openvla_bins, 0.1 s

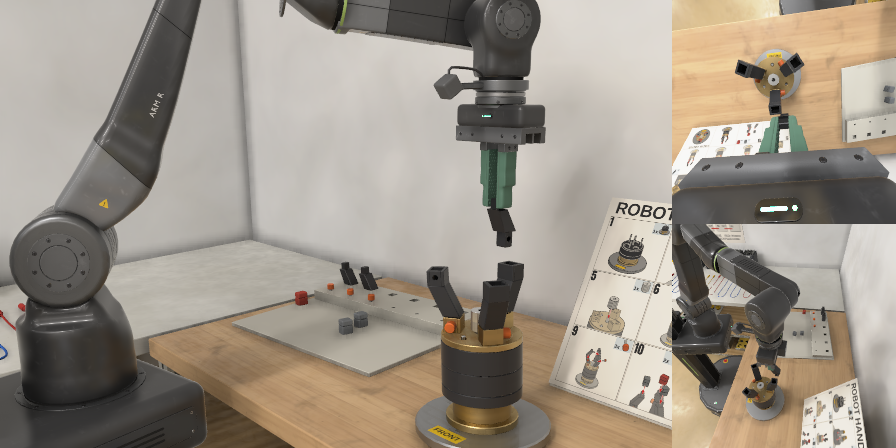R 211 -34 982, 1 98 18, -59 -14 80, 13. Base. Camera 466, -4 -98 -19

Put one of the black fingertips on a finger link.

129 131 125 128 128 128 1 128 128 128
